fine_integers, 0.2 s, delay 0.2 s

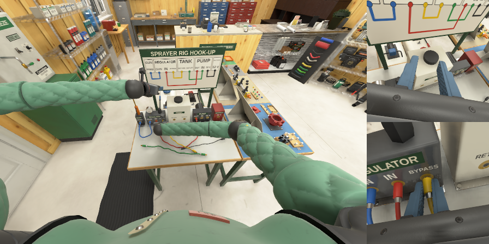R 838 164 55, 83 5 -56, 6 -100 0, 14. L 793 138 421, 80 -38 -47, -42 -91 0, 34. Base. Head -1 48. Camera 145 3 835, 66 -2 -75, -2 -100 0
83772,16377,5510,-27482,-864,-14552,1446,79289,13796,42094,24534,-5441,14778,3358,0,0,0,-225,8366

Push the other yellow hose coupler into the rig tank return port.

84444,16451,5567,-27438,-898,-14612,35,79163,13762,42184,24529,-5445,14787,3358,-21,-12,-2,-230,8365
